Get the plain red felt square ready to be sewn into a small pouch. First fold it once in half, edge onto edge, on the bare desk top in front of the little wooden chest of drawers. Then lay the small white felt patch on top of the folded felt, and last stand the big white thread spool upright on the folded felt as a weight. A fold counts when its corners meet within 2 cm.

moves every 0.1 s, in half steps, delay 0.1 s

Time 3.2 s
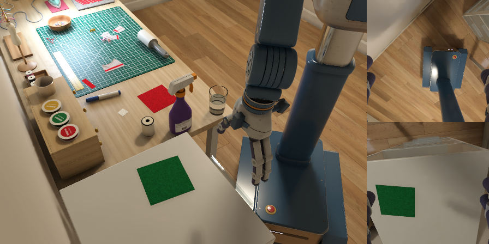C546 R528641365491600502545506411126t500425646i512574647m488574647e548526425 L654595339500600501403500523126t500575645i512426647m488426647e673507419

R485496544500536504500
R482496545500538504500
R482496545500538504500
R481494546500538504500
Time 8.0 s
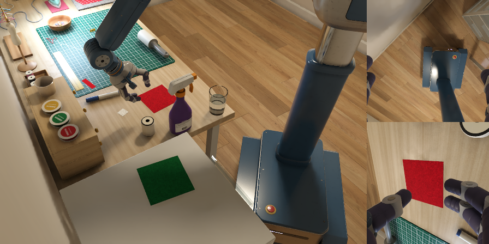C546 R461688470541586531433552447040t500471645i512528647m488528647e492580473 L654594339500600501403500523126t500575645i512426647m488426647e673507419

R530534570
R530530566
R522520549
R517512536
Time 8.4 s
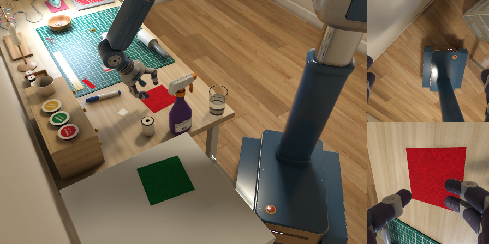C546 R467697483542585531433552447040t500471645i512528647m488528647e491583480 L654594339500600501403500523126t500575645i512426647m488426647e673507419

R510502518
hold
hold
hold
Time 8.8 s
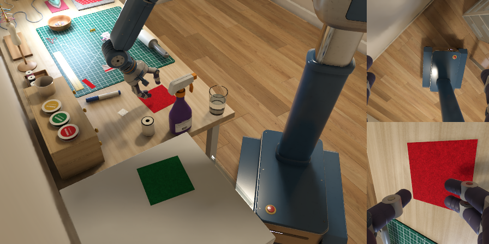C546 R468699486541585531433552447040t500471645i512528647m488528647e492584480 L654595339500600501403500523126t500575645i512426647m488426647e673507419

hold
hold
R506490505
hold
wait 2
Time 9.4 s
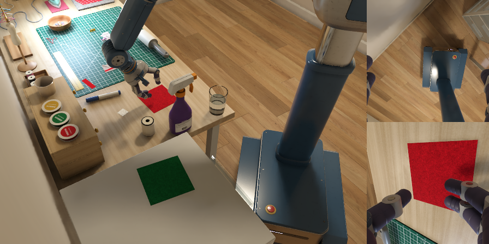C546 R468699486542586531433552447040t500471645i512528647m488528647e492584481 L654594339500600500403500523126t500575645i512426647m488426647e673507419

R503500508498500504500
R503512512497500507500
R503520512495500511500
R502522510492500512500
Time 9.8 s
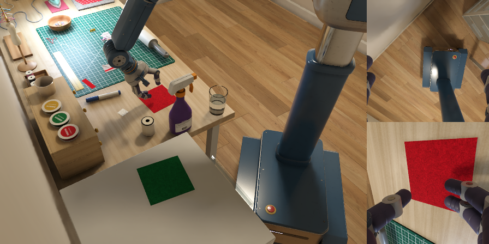C546 R468702487539587530431549447040t500471645i512528647m488528647e492585481 L654594339500600500403500523126t500575645i512426647m488426647e673507419

R502520510492500512500
R504514506493500510500
R505504504
hold
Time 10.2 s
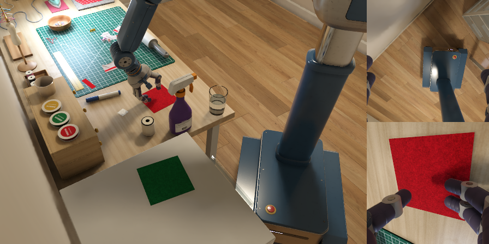C546 R467707488532591526428541445040t500471645i512528647m488528647e492585482 L654594339500600500403500523126t500575645i512426647m488426647e673507419

hold
hold
R503494503
R503498503497500501500
R504502502
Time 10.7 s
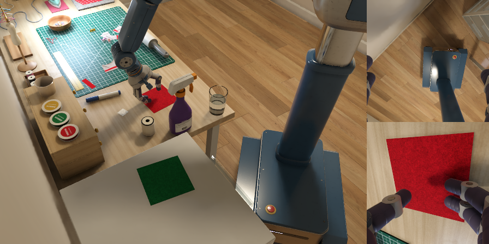C546 R467708488532591525427541444040t500471645i512528647m488528647e492586481 L654594339500600500403500523126t500575645i512426647m488426647e673507419

R504504502
R501504503
R501502503
R505492504 L502500505
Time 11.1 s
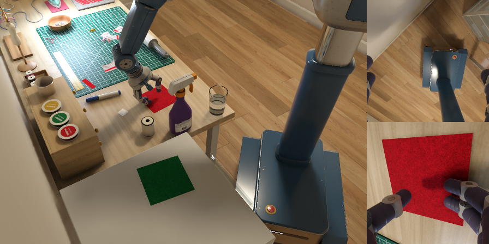C546 R467710488531592524427540444038t500471645i512526646m488526646e492587477 L655595339500600500403500523126t500575645i512426647m488426647e673507419

hold
Ri500502500
Ri500501500
Rm500501500
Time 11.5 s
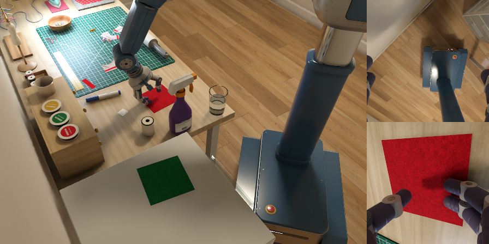C546 R467709488531592524427540444039t500471645i512527647m488527647e492587478 L655595339500600500403500523126t500575645i512426647m488426647e673507419

hold
R498496505499500502500
R490498513495502506500
R482500520491502509500
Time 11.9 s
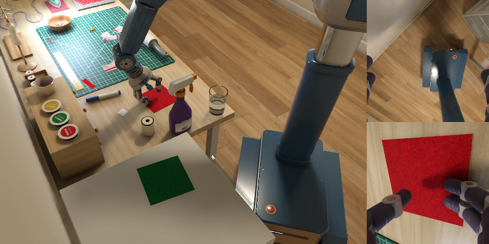C546 R467709488531592524427539444039t500471645i512527646m488527647e492587478 L655595339500600501403500523126t500575645i512426647m488426647e673507419

R476500524493504510500
R472500527493504510500
R471502526493504510500m500503501
R471502526493504510500i500503501
